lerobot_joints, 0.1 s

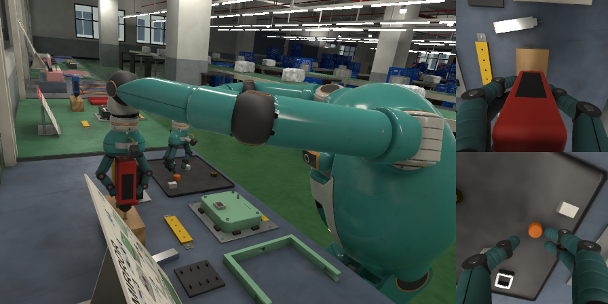R joints 91 61 -73 81 89 -82 -10, 571 -258 55, 1 -1 -100, 63 78 0, 36, tips 0 -27 146, 12 27 147, -12 26 147. L joints 108 38 -77 49 -85 91 63, 647 147 150, 1 0 -100, 88 48 1, 36, tips 0 25 145, 12 -28 146, -12 -27 146. Torso joints 438. Base. Camera 447 816 483, -5 -95 -31, -100 2 9
{"right_j1.pos": 90.9, "right_j2.pos": 60.7, "right_j3.pos": -73.3, "right_j4.pos": 81.4, "right_j5.pos": 88.9, "right_j6.pos": -82.0, "right_j7.pos": -10.4, "right_grip.pos": 29, "right_thumb_x.pos": 0.0, "right_thumb_y.pos": -27.0, "right_thumb_z.pos": 145.6, "right_index_x.pos": 11.5, "right_index_y.pos": 26.6, "right_index_z.pos": 146.9, "right_middle_x.pos": -11.5, "right_middle_y.pos": 26.3, "right_middle_z.pos": 146.9, "left_j1.pos": 108.2, "left_j2.pos": 38.5, "left_j3.pos": -76.5, "left_j4.pos": 49.4, "left_j5.pos": -85.4, "left_j6.pos": 90.9, "left_j7.pos": 62.7, "left_grip.pos": 28, "left_thumb_x.pos": 0.0, "left_thumb_y.pos": 25.4, "left_thumb_z.pos": 145.2, "left_index_x.pos": 11.5, "left_index_y.pos": -27.6, "left_index_z.pos": 146.2, "left_middle_x.pos": -11.5, "left_middle_y.pos": -27.2, "left_middle_z.pos": 146.0, "t1.pos": 437.9, "forward.pos": 0.0, "left.pos": 0.0, "turn_left.pos": 0.0}

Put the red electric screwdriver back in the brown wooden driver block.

{"right_j1.pos": 90.9, "right_j2.pos": 60.6, "right_j3.pos": -73.4, "right_j4.pos": 81.3, "right_j5.pos": 88.9, "right_j6.pos": -82.0, "right_j7.pos": -10.5, "right_grip.pos": 29, "right_thumb_x.pos": 0.0, "right_thumb_y.pos": -26.8, "right_thumb_z.pos": 145.8, "right_index_x.pos": 11.5, "right_index_y.pos": 26.5, "right_index_z.pos": 147.0, "right_middle_x.pos": -11.5, "right_middle_y.pos": 26.2, "right_middle_z.pos": 147.0, "left_j1.pos": 108.2, "left_j2.pos": 38.4, "left_j3.pos": -76.5, "left_j4.pos": 49.4, "left_j5.pos": -85.4, "left_j6.pos": 90.8, "left_j7.pos": 62.7, "left_grip.pos": 17, "left_thumb_x.pos": 0.0, "left_thumb_y.pos": -1.1, "left_thumb_z.pos": 133.5, "left_index_x.pos": 11.5, "left_index_y.pos": -5.2, "left_index_z.pos": 139.9, "left_middle_x.pos": -11.5, "left_middle_y.pos": -6.2, "left_middle_z.pos": 139.5, "t1.pos": 438.0, "forward.pos": 0.0, "left.pos": 0.0, "turn_left.pos": 0.0}
